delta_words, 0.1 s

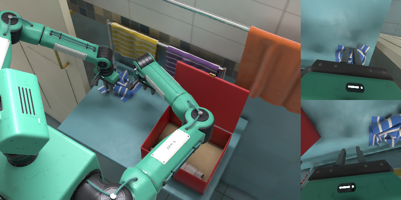R -23 1217 907, 7 99 13, -80 -2 59, 34. L -207 1228 926, -1 100 -1, -81 0 59, 13. Base. Camera 1328, -1 82 57, 100 1 0

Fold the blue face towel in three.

R right 1 up 1 near 19 tipnear 1 cw 4 tipleft 1 L right 20 down 20 cw 3 close 4 B500500500
